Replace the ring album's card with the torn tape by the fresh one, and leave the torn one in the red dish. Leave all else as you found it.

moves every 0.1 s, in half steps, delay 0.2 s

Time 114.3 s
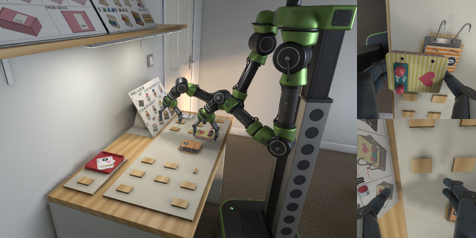C524 R492651596501600499596499474108t500437645i512562647m488562647e589627601 L541650545500600500405500533097t500557646i512443646m488443646e619632491

B482440500
B483444501
B485448500
B486452500
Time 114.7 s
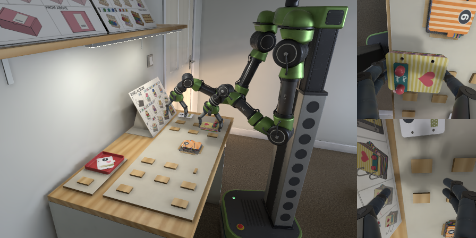C524 R501651621501600499596499474108t500437645i512562647m488562647e597627626 L550650570500600500405500532097t500557646i512443646m488443646e628632516

B487457500
B489462500
B490467500
Lt500491501i500509501 B492472500
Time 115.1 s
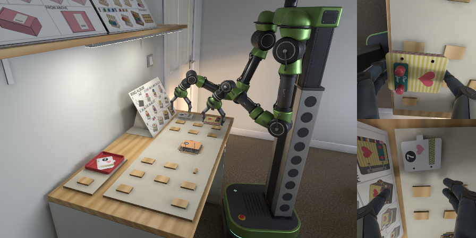C524 R508651639501600499596499474108t500437645i512562647m488562647e604627645 L556650588500600500405500532097t500557646i512443646m488443646e634632535

B493478500
B496484500
B497489500
hold
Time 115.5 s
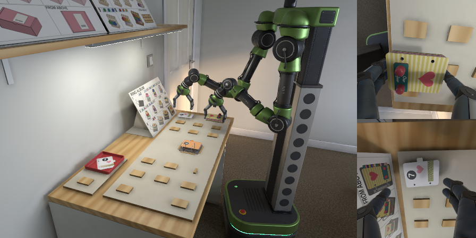C524 R511651648501600499596499474108t500437645i512562647m488562647e606627653 L559650597500600500405500532097t500557646i512443646m488443646e637632543

hold
hold
hold
hold
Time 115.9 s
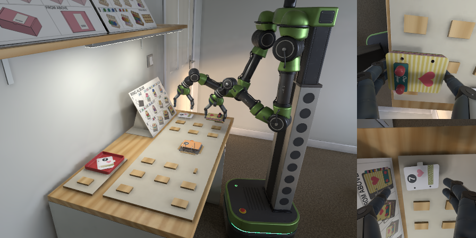C524 R511651650501600499596499474108t500437645i512562647m488562647e607627656 L559651599500600500405500532097t500557646i512443646m488443646e638632545

hold
hold
hold
hold
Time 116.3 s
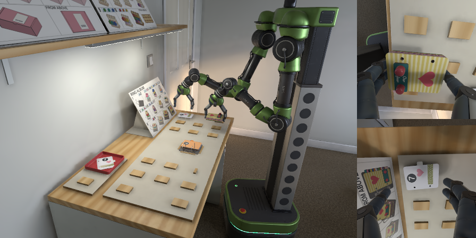C524 R511651650501600499596499474108t500437645i512562647m488562647e607627656 L560650599500600500405500532097t500557646i512443646m488443646e638632545

hold
hold
R504506499t500498500i500503500m500503500
R508518500t500497500
R516536498
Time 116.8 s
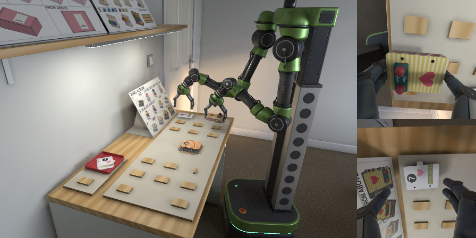C524 R511651650501600499596499474108t500437645i512562647m488562647e607627656 L560650599500600500405500532097t500557646i512443646m488443646e638632545

R522552496m500501500
R524562496
R522564496
R516554498
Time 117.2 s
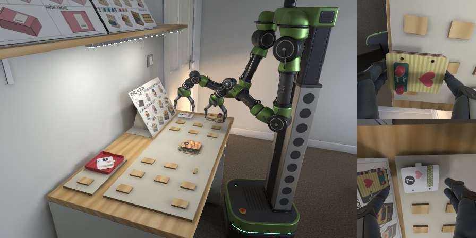C524 R513657649501600499596499474114t500434645i512565647m488565647e612628656 L560650599500600500405500532097t500557646i512443646m488443646e638632545

R510540499
R506524500
hold
hold
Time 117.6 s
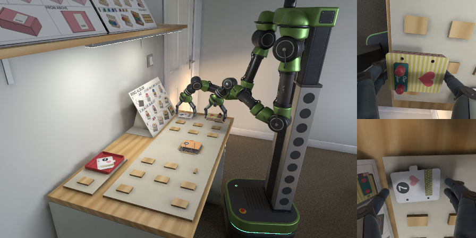C524 R516666649501600499597499474114t500434645i512565647m488565647e615629656 L560650599500600500405500532097t500557646i512443646m488443646e638632545

hold
hold
Rt500506500i500495500m500495500
hold
Rt500505500i500495500m500495500
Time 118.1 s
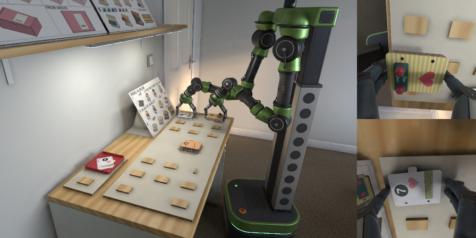C524 R516667649501600499596499474111t500435645i512564647m488564647e616629656 L560650599500600500405500532097t500557646i512443646m488443646e638632545

Rt500505500i500495500m500495500
Rt500505500i500495500m500495500
Rt500505500i500495500m500495500
Rt500503500i500499500m500499500
Rt500506501i500497501m500497501
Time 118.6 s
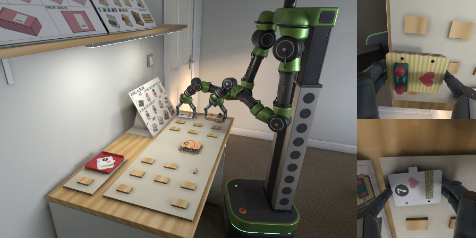C524 R516667649501600499596499474098t500442645i512557646m488557646e616629656 L560650599500600500405500532097t500557646i512443646m488443646e638632545

hold
Rt500506501i500494501m500495501
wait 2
R500488500
R502476499
R502458499
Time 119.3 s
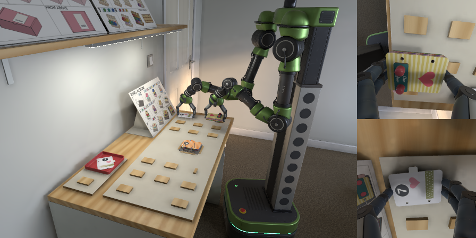C524 R516667649501600499596499474098t500443645i512558647m488558647e616629656 L560650599500600500405500532097t500557646i512443646m488443646e638632545

R506444500
R516440504
R530444511
R553462521500502500500
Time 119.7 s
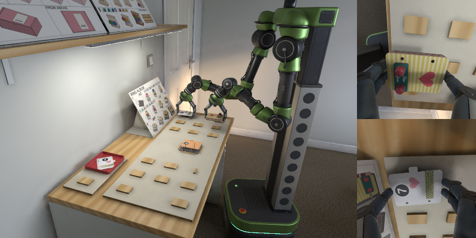C524 R516660649501600499596499474098t500443645i512558647m488558647e614629656 L560650599500600500405500532097t500557646i512443646m488443646e638632545

R576478530
R599490538500504500500
R613496545500504500500
R622498546502506499500
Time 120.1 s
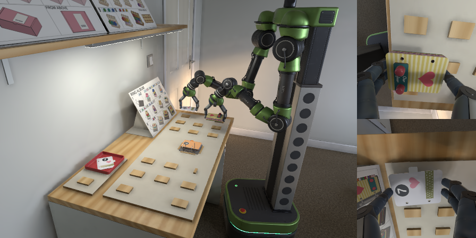C524 R524654653501600499596499473098t500443645i512558647m488558647e623631658 L560651599500600500405500532097t500557646i512443646m488443646e638632545

R624500548
R624500548501504498500
R622500546499504498500
R610500541499504498500
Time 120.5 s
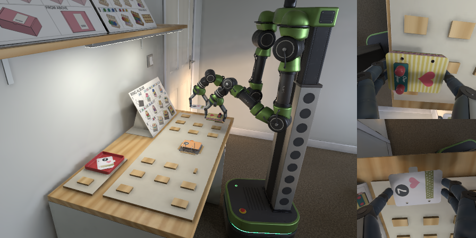C524 R543654661500600500596500470098t500443645i512558647m488558647e642632660 L560650599500600500405500532097t500557646i512443646m488443646e638632545

R595500537500504500500
R571500527
R550500518
R529498509
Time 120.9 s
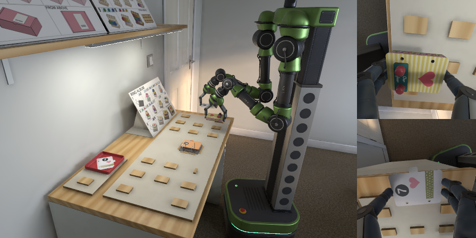C524 R561654668501600499595499468098t500443645i512558647m488558647e659630658 L560650599500600500405500532097t500557646i512443646m488443646e638632546

hold
hold
hold
R502500499
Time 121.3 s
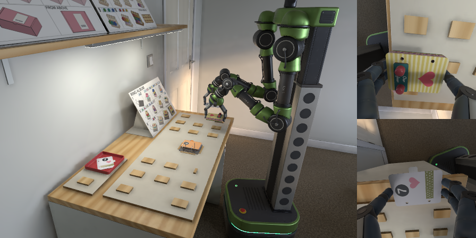C524 R565654670501600499595499468098t500443645i512558647m488558647e662629658 L560650599500600500405500532097t500557646i512443646m488443646e638632546

hold
B501502500
R502500499500502500500 B502508500
B505516500
B507525500
R498496492502500499500 B510533500
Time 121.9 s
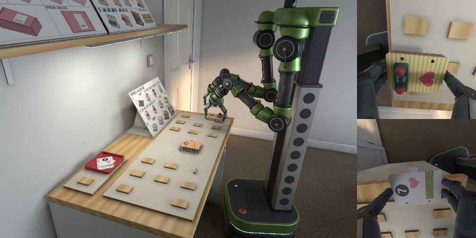C524 R565655668501600499595499468098t500443645i512558647m488558647e661629654 L559650598500600500405500532097t500557646i512443646m488443646e637632542

B512541499
B515548499
B516554499
B517559500
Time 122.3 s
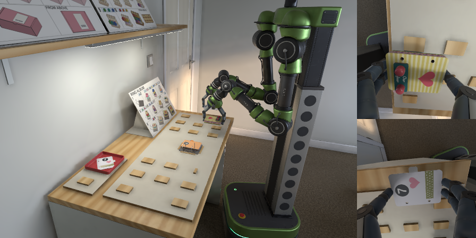C524 R560654653501600500594499467098t500443645i512558647m488558647e655629639 L554650583500600500405500533097t500557646i512443646m488443646e631632526

B519563500
B520567499
B521569499
B521570499
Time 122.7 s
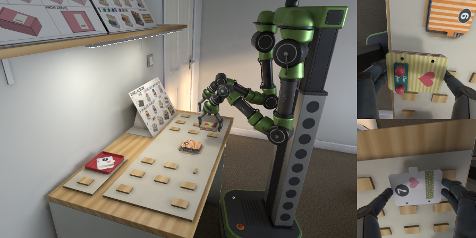C524 R551654629501600500594499467098t500443645i512558647m488558647e646629613 L545650558500600500405500533097t500557646i512443646m488443646e622632501

B521569500
B520568499
B519566499
B518563499
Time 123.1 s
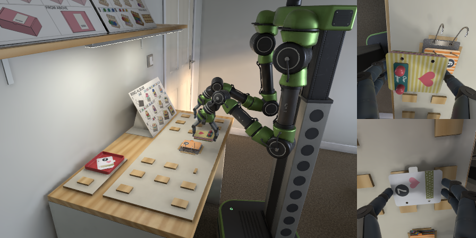C524 R541654600501600500594499467098t500443645i512558647m488558647e636629584 L535651529500600500406500533097t500557646i512443646m488443646e612632472

B517558500
B516552500
R503500503 B514546500
B512539500
